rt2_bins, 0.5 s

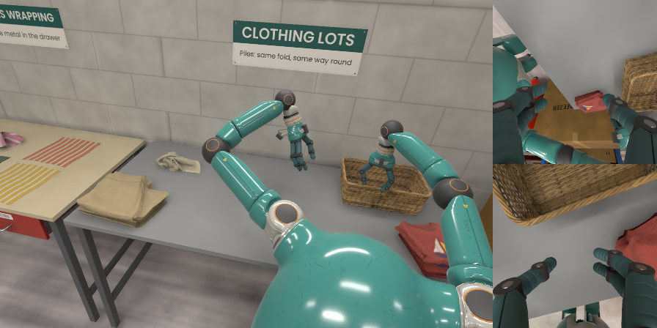R 583 78 188, 0 0 -100, 10 -100 0, 52, tips 0 -35 145, 12 34 147, -12 34 147. L 399 300 300, 1 -50 -87, 100 1 0, 79, tips 0 49 145, 12 -47 146, -12 -48 146. Base. Camera -484 -7 828, 72 46 -52, 56 -82 4

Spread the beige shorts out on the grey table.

0 128 128 128 128 128 128 149 128 128 128 128 128 128 128 128 128 128 128 128 128 128 128 94 128 128 128 128 128 128 128 128 128 118 148 131
